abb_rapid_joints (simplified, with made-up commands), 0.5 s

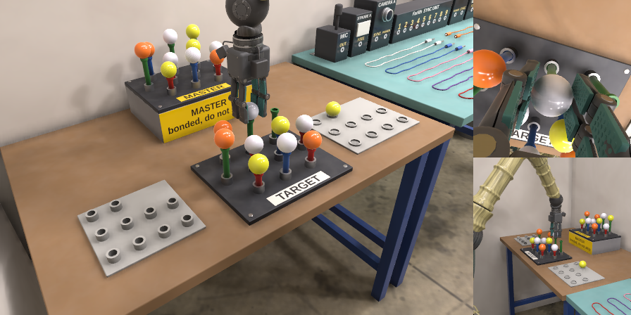R joints 146 5 14 105 -17 -44 38, 730 -135 124, 0 0 -100, -29 -96 0, 40. Torso joints 508. Camera 257 476 514, 54 -63 -56, -78 -63 -4
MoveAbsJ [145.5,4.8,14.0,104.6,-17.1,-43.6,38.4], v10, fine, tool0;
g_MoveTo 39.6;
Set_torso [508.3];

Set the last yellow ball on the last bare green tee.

MoveAbsJ [146.0,4.9,14.0,104.4,-17.0,-44.3,38.2], v20, fine, tool0;
g_MoveTo 53.8;
